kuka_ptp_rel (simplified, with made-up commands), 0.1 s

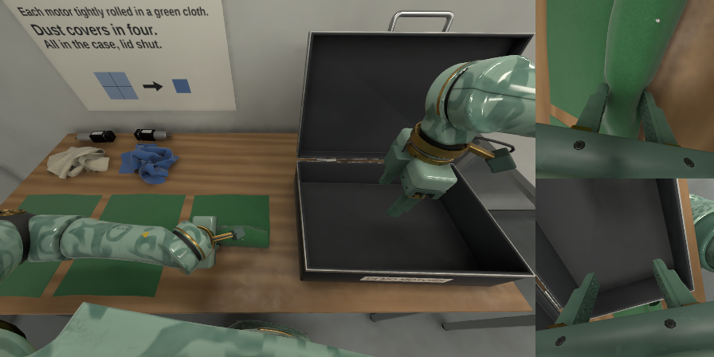R joints 106 50 -96 123 129 -106 16, 399 -197 234, 1 1 -100, -100 0 -1, 66. L joints 46 49 -87 135 50 -111 41, 339 190 27, 45 8 -89, -88 -14 -45, 39. Torso joints 339. Base. Head 8 52. Camera 140 11 569, 62 9 -78, 15 -99 0

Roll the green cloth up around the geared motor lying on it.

L: PTP_REL {A1 0.03, A2 -0.01, A3 0.01, A4 -0.12, A5 -0.02, A6 0.13, A7 -0.10}
L: GRIP(35.9)
